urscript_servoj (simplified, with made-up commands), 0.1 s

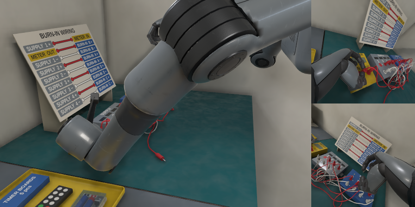R joints 9 39 4 129 46 -86 20, 536 -273 260, 8 18 -98, 98 18 11, 7, tips 18 30 108, 25 63 109, 6 44 75, -13 40 67. L joints 60 59 -105 78 28 31 124, 598 130 72, -25 -85 -45, -96 18 19, 0, tips 15 -34 107, 25 -56 109, 6 -45 63, -14 -43 56. Torso joints 701. Base. Camera 252 762 424, 26 -90 -35, -96 -28 0
right: servoj([0.1603, 0.6764, 0.0720, 2.2537, 0.7966, -1.4969, 0.3550])
right: rq_move(236)
right: set_thumb([0.018, 0.030, 0.108])
right: set_index([0.025, 0.063, 0.109])
right: set_middle([0.006, 0.044, 0.075])
right: set_ring([-0.013, 0.040, 0.067])
left: servoj([1.0469, 1.0212, -1.8266, 1.3528, 0.4877, 0.5463, 2.1573])
left: rq_move(254)
left: set_thumb([0.015, -0.034, 0.107])
left: set_index([0.025, -0.056, 0.109])
left: set_middle([0.006, -0.045, 0.063])
left: set_ring([-0.014, -0.043, 0.056])
set_torso([0.701])
set_base([0.000, 0.000, 0.0000])

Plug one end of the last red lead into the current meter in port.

right: servoj([0.1604, 0.6764, 0.0711, 2.2532, 0.7958, -1.4964, 0.3550])
right: set_thumb([0.017, 0.030, 0.108])
right: set_index([0.026, 0.063, 0.109])
right: set_middle([0.006, 0.043, 0.074])
right: set_ring([-0.013, 0.040, 0.068])
left: servoj([1.0924, 1.0777, -1.8305, 1.4628, 0.4268, 0.3764, 2.1263])
left: rq_move(244)
left: set_thumb([0.015, -0.031, 0.107])
left: set_index([0.025, -0.059, 0.109])
left: set_ring([-0.013, -0.043, 0.056])
set_base([0.000, 0.000, 0.0004])
